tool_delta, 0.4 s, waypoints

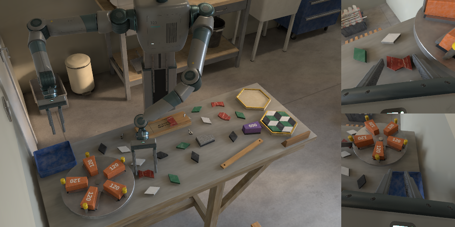R -533 1172 1140, 21 77 -61, -94 0 -34, 36. L -109 1362 1040, 11 70 -70, -99 0 -15, 90. Base. Camera 2235, 1 68 74, 100 -1 0

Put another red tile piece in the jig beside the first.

R500500500 L502500497500500500475 B500500500
